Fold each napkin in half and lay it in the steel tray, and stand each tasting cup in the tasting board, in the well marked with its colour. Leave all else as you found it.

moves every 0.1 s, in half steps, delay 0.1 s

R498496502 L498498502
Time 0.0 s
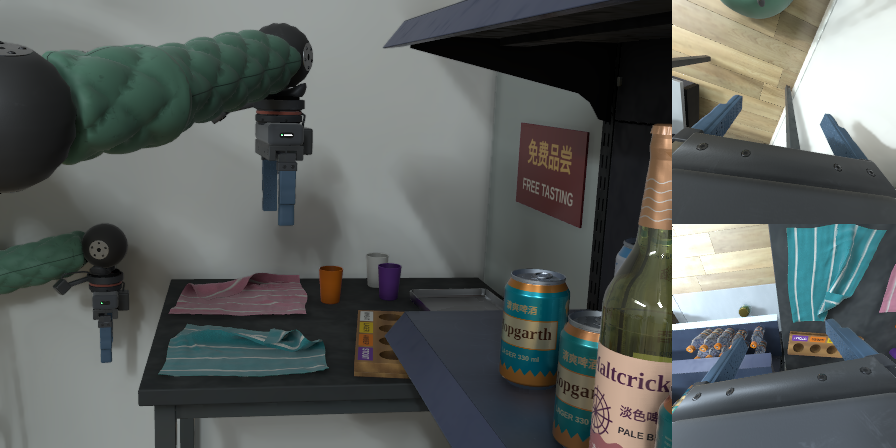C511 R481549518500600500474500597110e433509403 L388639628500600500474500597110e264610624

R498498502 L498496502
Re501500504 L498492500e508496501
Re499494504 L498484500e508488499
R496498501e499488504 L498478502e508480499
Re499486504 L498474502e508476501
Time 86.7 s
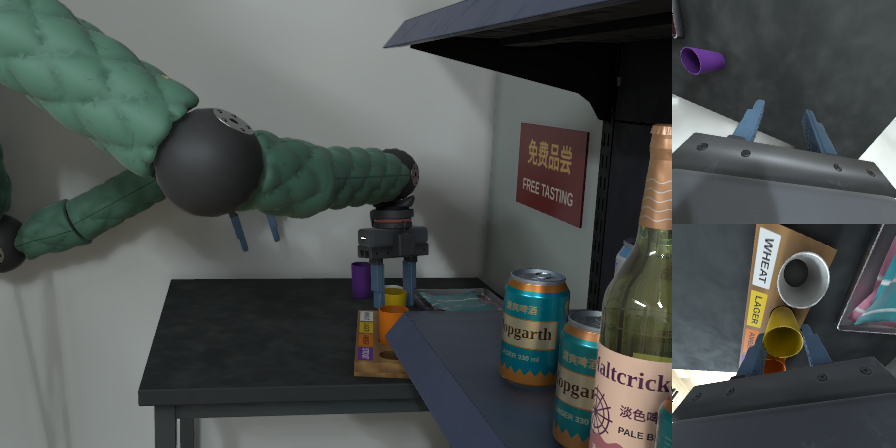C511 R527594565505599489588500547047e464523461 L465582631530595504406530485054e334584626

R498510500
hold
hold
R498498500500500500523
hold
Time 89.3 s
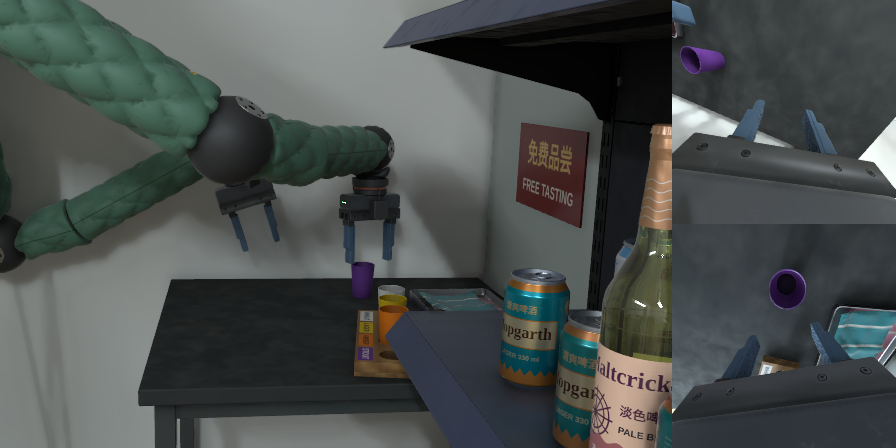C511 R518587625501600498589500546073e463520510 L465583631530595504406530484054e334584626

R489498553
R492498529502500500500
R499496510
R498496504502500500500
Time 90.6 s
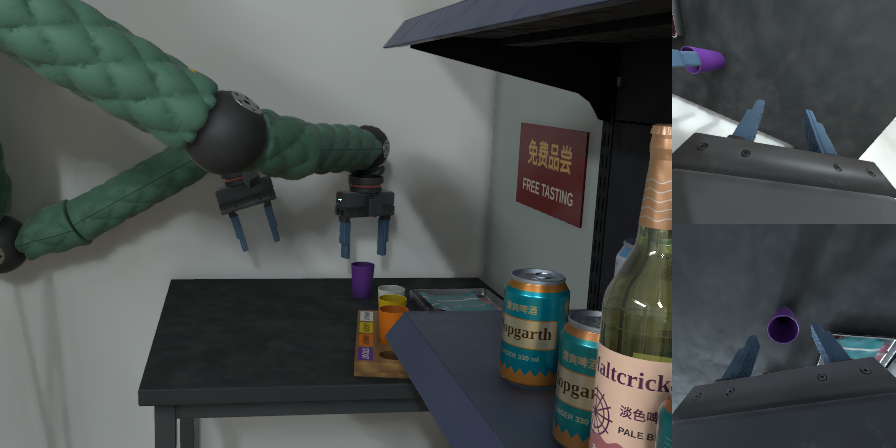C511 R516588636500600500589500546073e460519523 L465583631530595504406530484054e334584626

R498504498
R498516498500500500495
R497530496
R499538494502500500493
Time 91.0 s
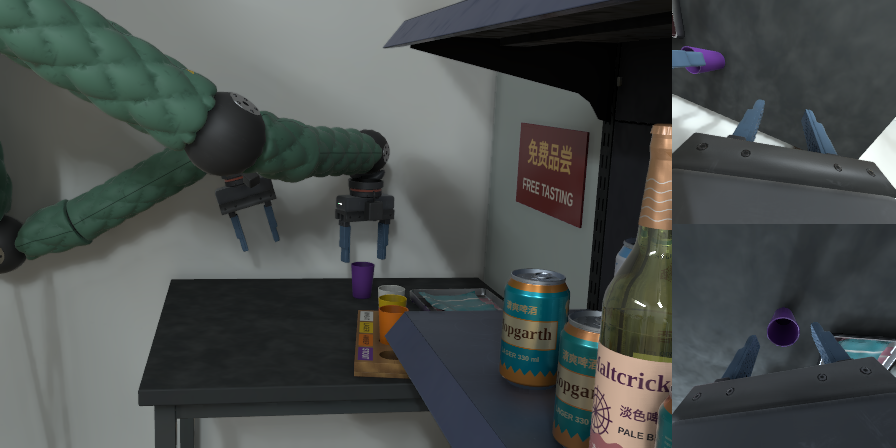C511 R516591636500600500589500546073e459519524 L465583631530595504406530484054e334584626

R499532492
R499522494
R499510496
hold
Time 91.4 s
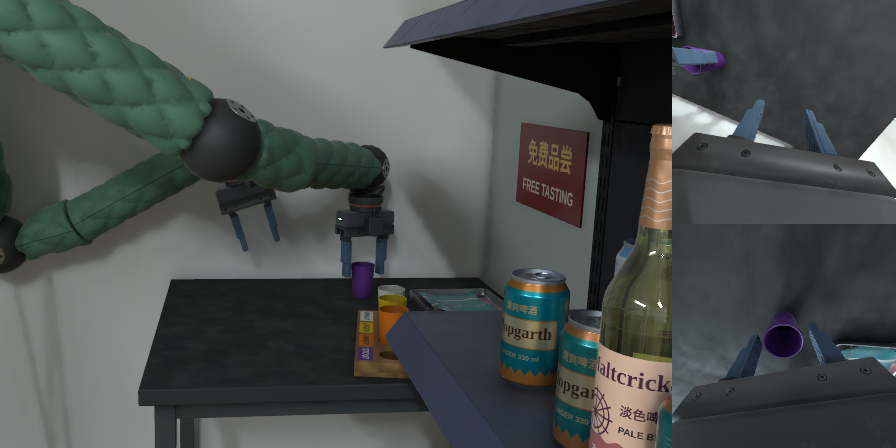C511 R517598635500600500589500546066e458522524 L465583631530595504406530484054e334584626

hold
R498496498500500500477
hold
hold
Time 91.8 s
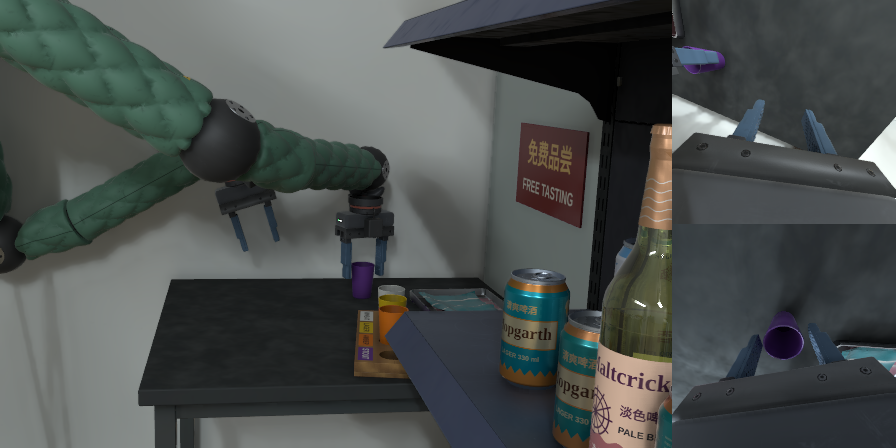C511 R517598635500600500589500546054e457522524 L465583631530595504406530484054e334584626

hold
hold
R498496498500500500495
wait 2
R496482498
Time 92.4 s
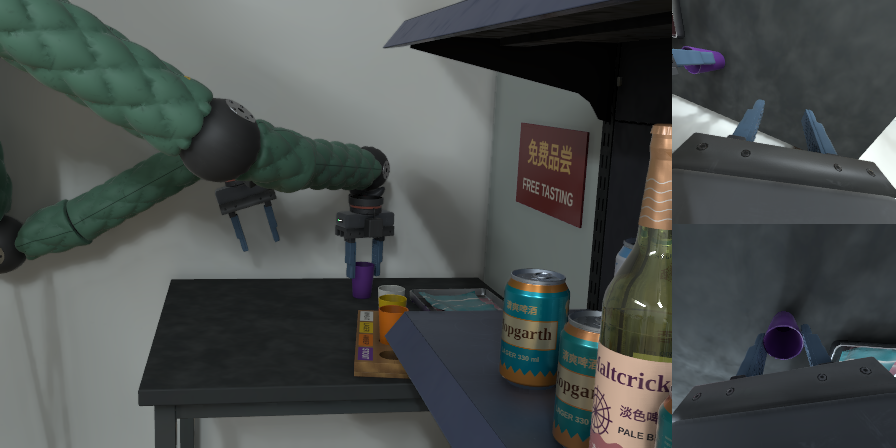C511 R517598635500600500589500546047e457522525 L465583631530595504406530484054e334584626

R496466498
R499440496
R499416494
R500402482e520474486
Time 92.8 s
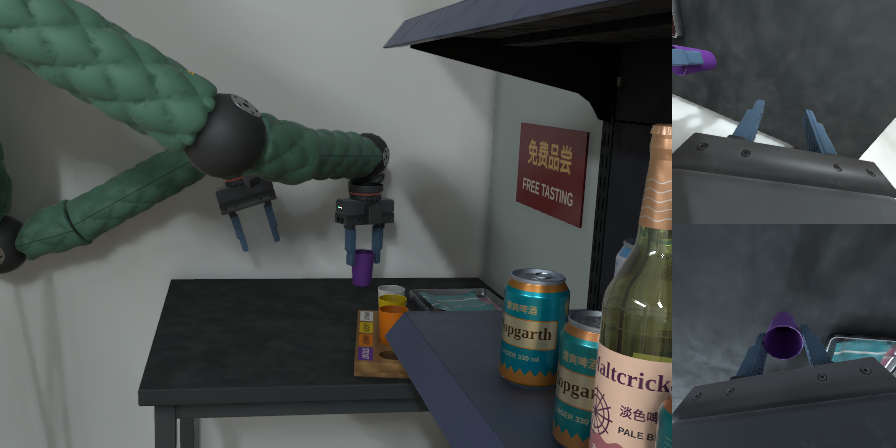C511 R516589635500600500589500546047e459520522 L465583631530595504406530484054e334584626

R501404464e520482468
R503438430
R506470404
R510492390
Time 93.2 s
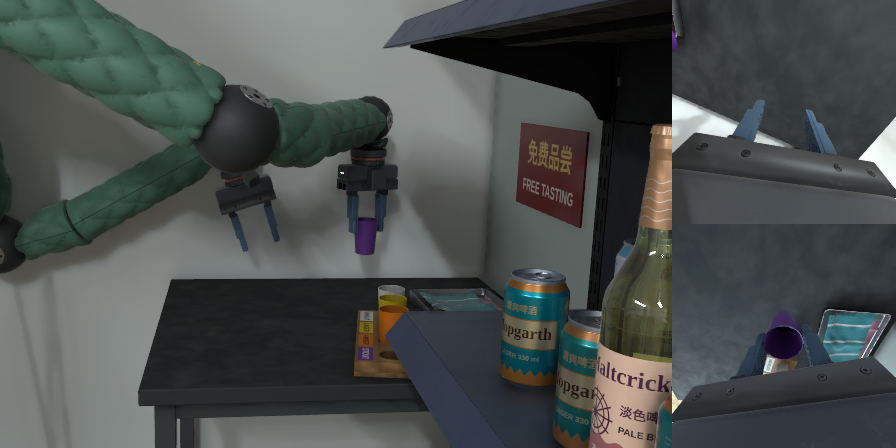C511 R517573624500600500589499546047e465517511 L465583631530595504406530485054e334584626

R508496388e506516408
R507500386e502516407
R506498388e500510409
R508496390e497506411
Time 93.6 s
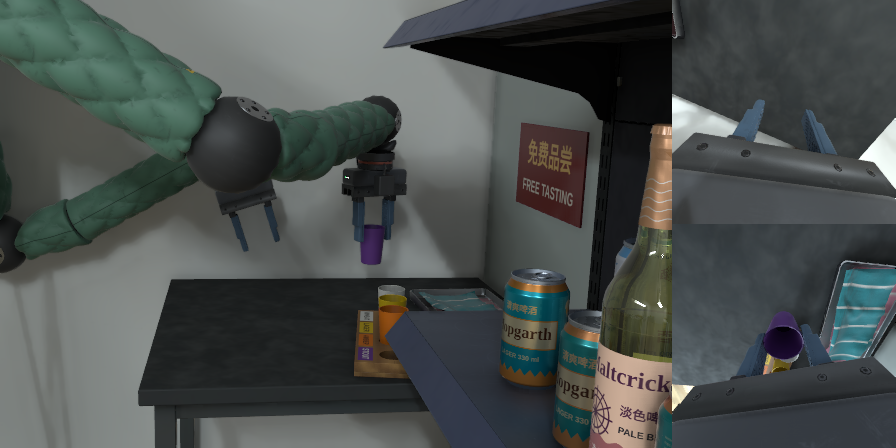C511 R519573600500600500589500546047e467520487 L465583631530595504406530484054e334584626

R506498392e495506413
R508500388e493502410
R508498388e491498414
R508498390e488496418
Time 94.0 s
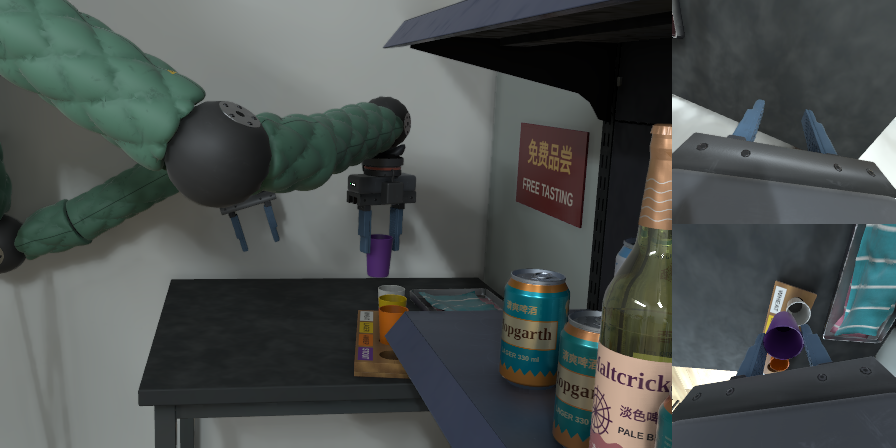C511 R521573577500600500589500546047e466521465 L465582631530595504406530484054e334584626

R508498390e484496417
R508496392
R506498390
R505508396
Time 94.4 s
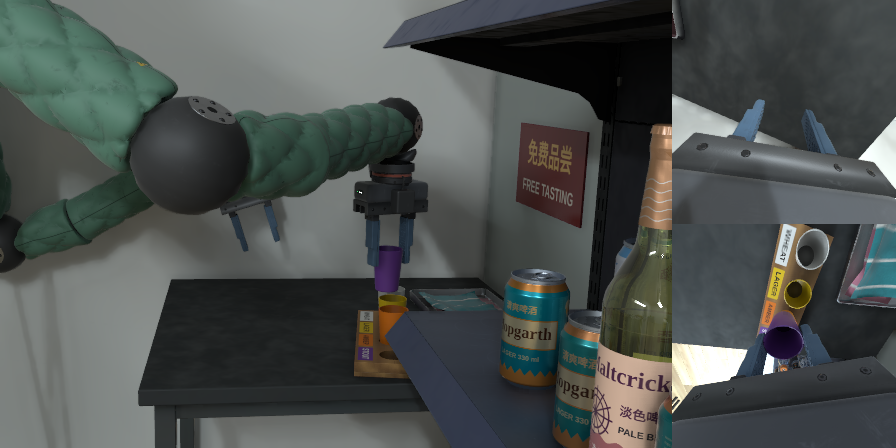C511 R523573553500600501589500546047e462520444 L465582631530595504406530485054e334584626

R507520400
R505546430
R500564466
R499556490
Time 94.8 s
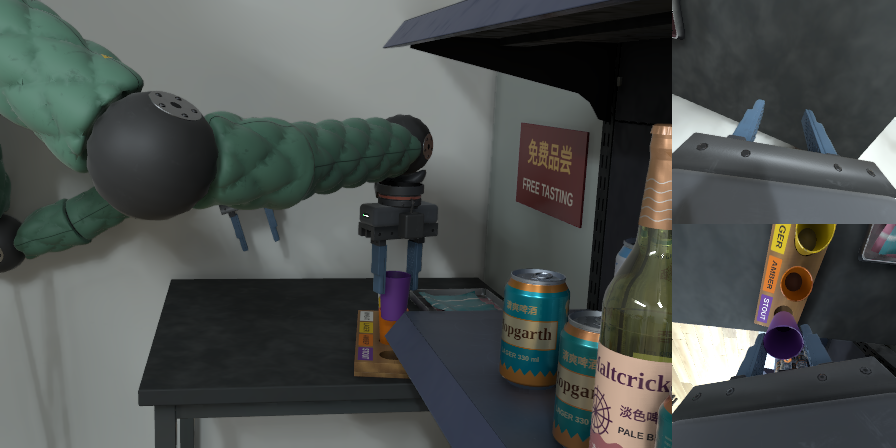C511 R525581534500600501589500546047e457518428 L465582630530595504406530485054e334584626

R498532500
R496516501
R496504499
hold
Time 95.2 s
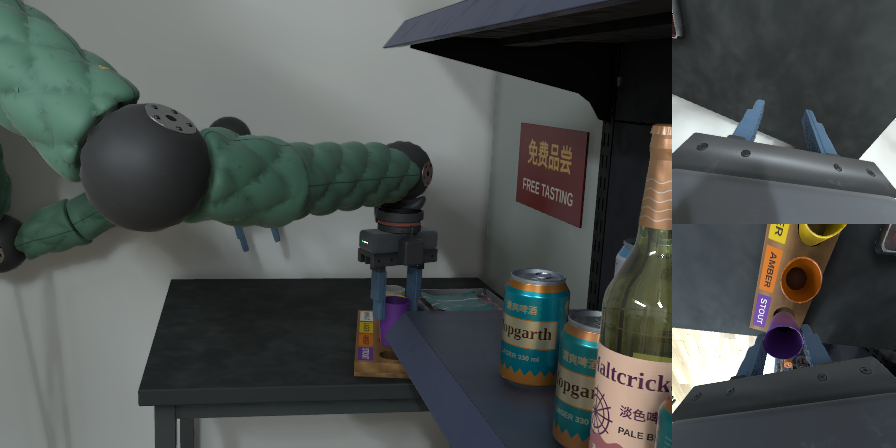C511 R525588533500600500589500546047e455521428 L465583631530595504406530485054e334584626

R498496502
hold
hold
hold
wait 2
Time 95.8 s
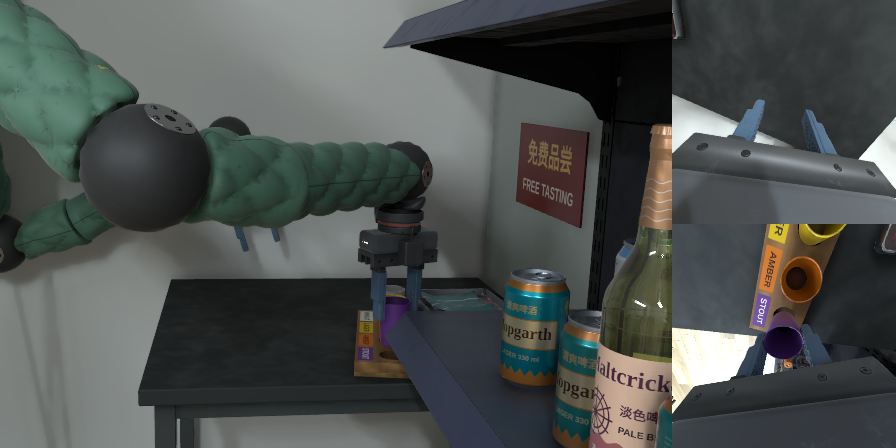C511 R525588533500600500589500546047e455521428 L465582631530595504406530485054e334584626

R498496504
R497496506
hold
hold
hold
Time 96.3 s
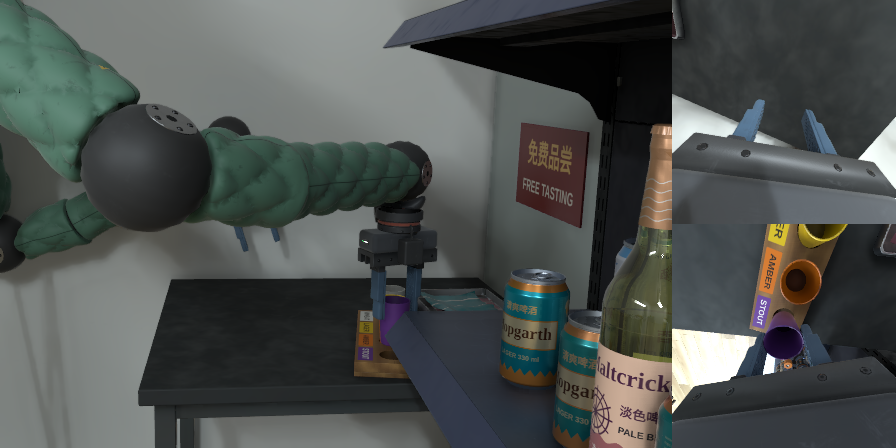C511 R525588534500600500589500546047e455521429 L465582631530595504406530485054e334584626

R498506500e498512514
R498518498
R498526500
R498524500
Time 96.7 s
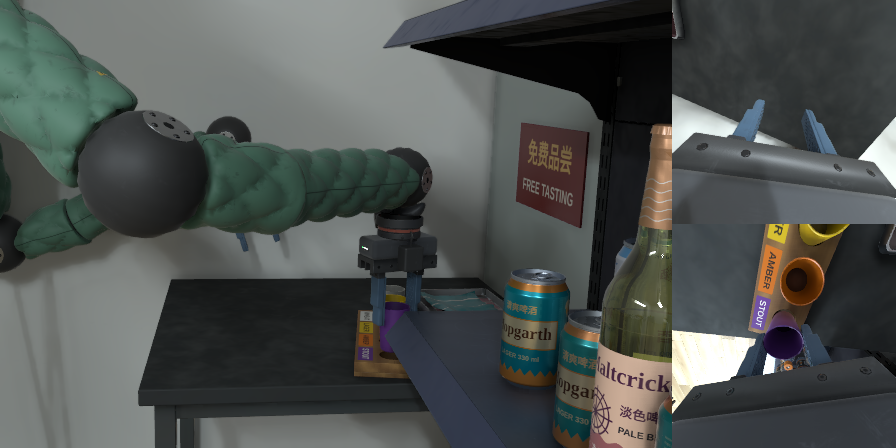C511 R525591534500600500589500546047e454523429 L465582631530595504406530485054e334584626

R498524502
R498520500
hold
hold
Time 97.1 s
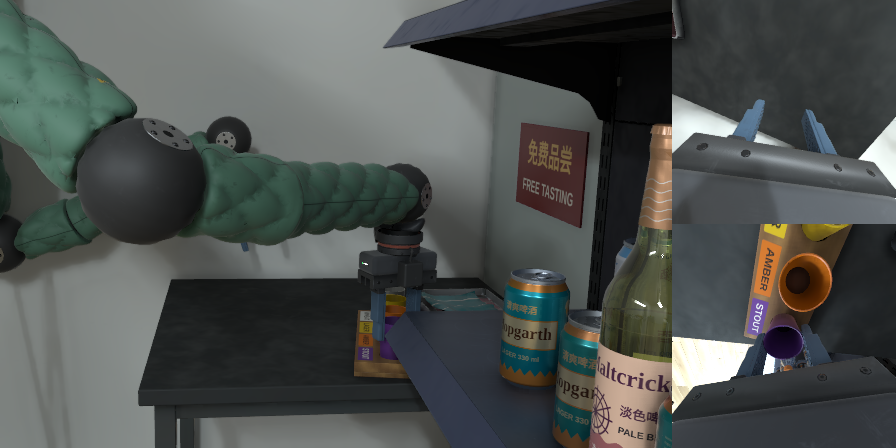C511 R525596534500600500589500546047e454525430 L465582631530595504406530485054e334584626

R498498502
hold
R498498502500500500523
hold
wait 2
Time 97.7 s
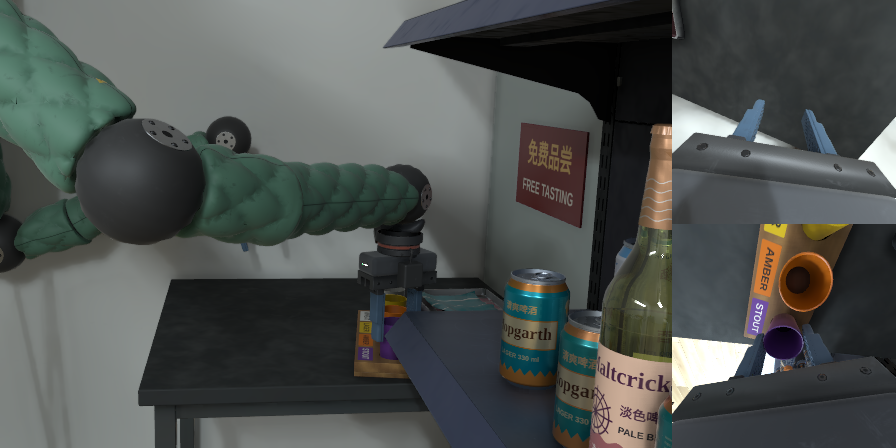C511 R525596534500600500589500546061e454525430 L465582631530595504406530485054e334584626

R498494502
R498482502
R496466499
R494444499500500498500
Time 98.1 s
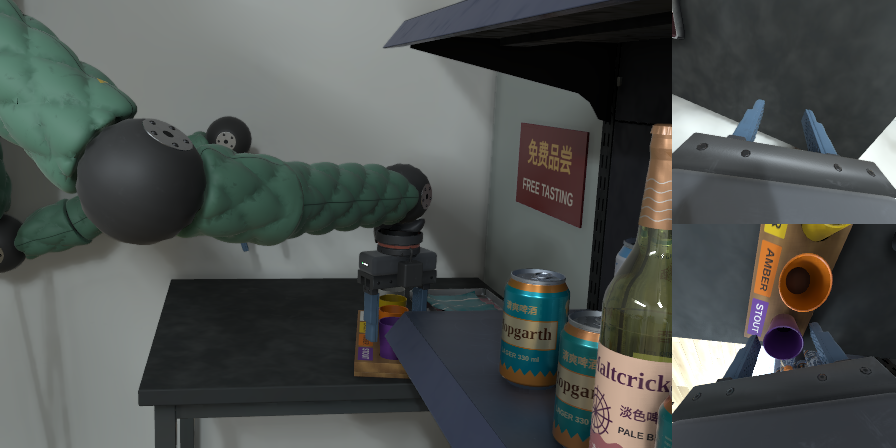C511 R525595534500600500589500546070e454524430 L465582631530595504406530485054e334584626

R486428500
R460432497501500492500
R432446493502500488500
R415458489500500486500
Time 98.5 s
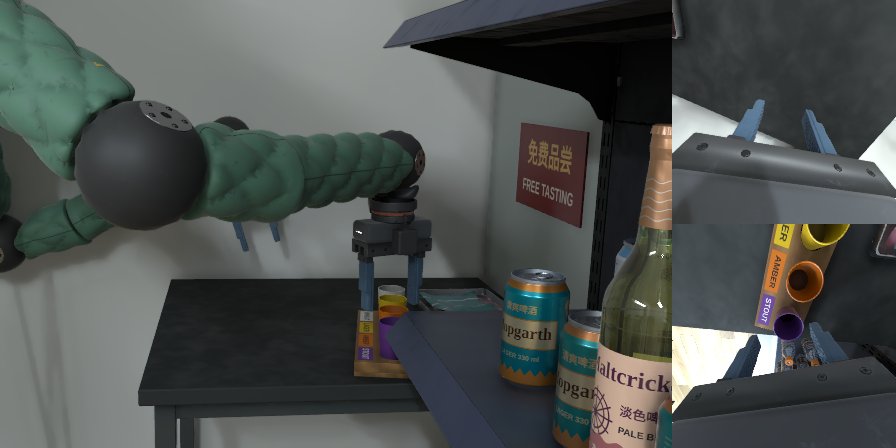C511 R521582533503600501589497546070e454520425 L465583631530595504406530485054e334584626

R411464489500500484500e471504456
R412472491502500484500
R422474492502500486500
R442480495501500492500
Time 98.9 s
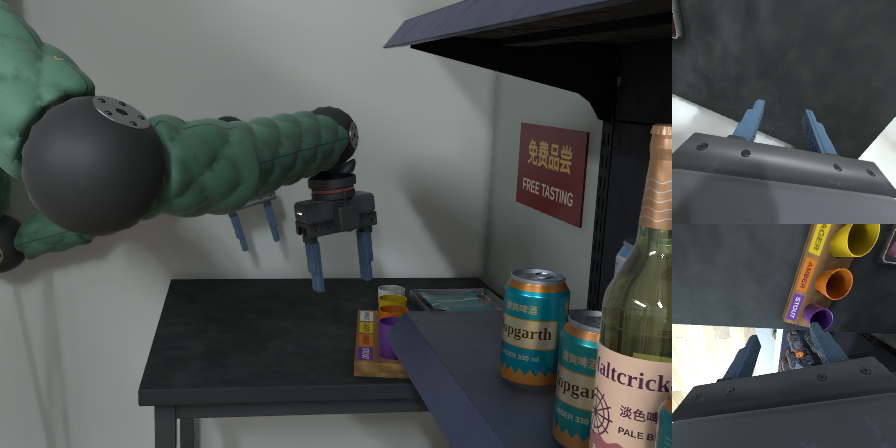C511 R503575531515599502588486546070e447520413 L465582631530595504406530485054e334584626

R462488497501500496500
R482494500500500498500
hold
hold
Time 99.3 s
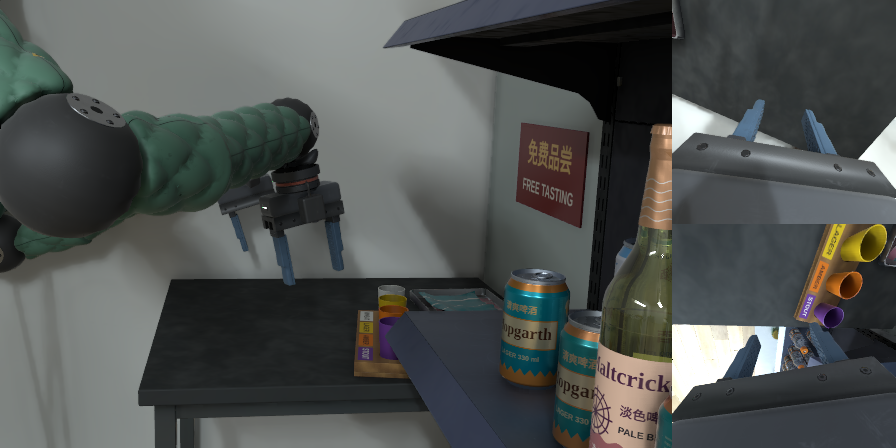C511 R494572529520598503587481546070e444519408 L465582631530595504406530485054e334584626

hold
hold
hold
hold
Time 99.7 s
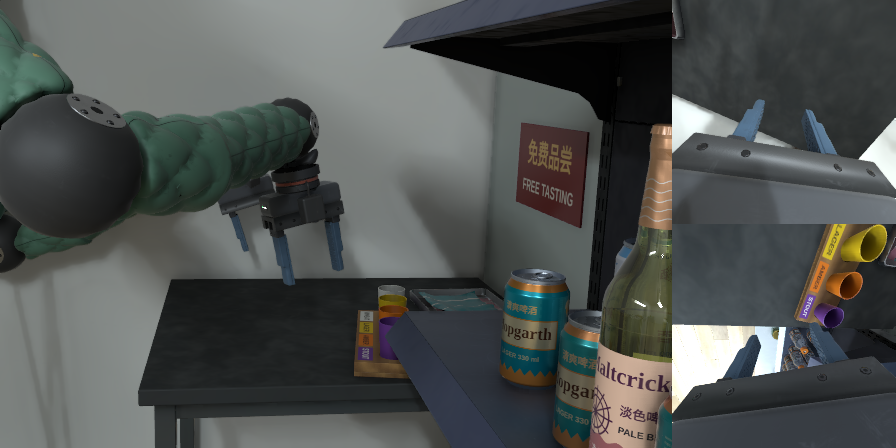C511 R494572529520598503587481546070e444519408 L465582631530595504406530485054e334584626

hold
hold
hold
hold
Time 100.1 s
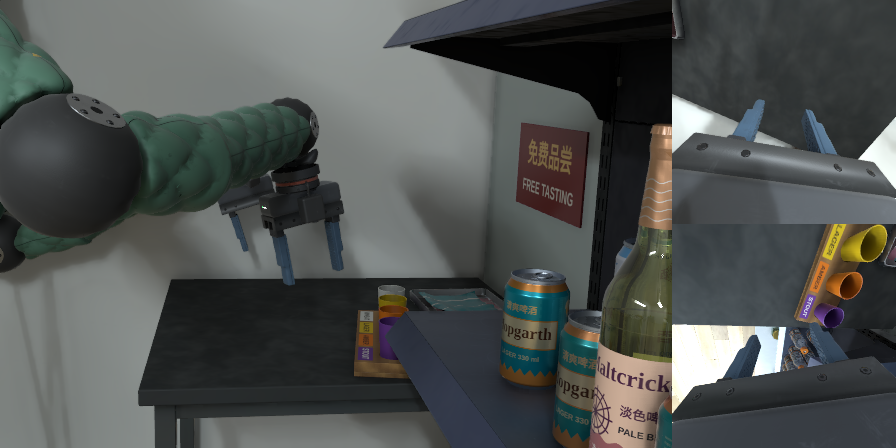C511 R494572530520598503587481546070e444519408 L465582631530595504406530485054e334584626

done
